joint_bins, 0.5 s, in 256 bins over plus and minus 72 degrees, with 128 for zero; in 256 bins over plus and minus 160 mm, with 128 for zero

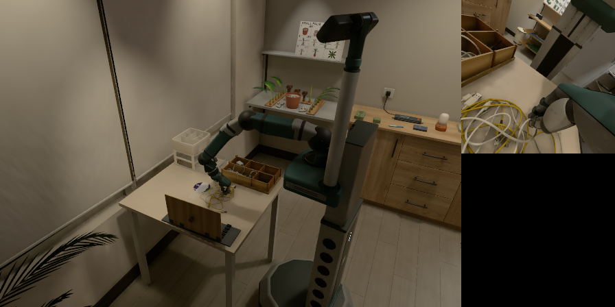R joints -14 77 67 69 -166, 526 96 61, 9 -13 -99, -99 -6 -8, 0, tips 15 42 125, 23 50 125, 6 50 124. Torso joints 757. Base. Camera -329 1239 1151, 50 -70 -51, -82 -58 0

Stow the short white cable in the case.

130 102 161 101 128 1 128 128 128 128 128 128 128 128 128 128 128 128 128
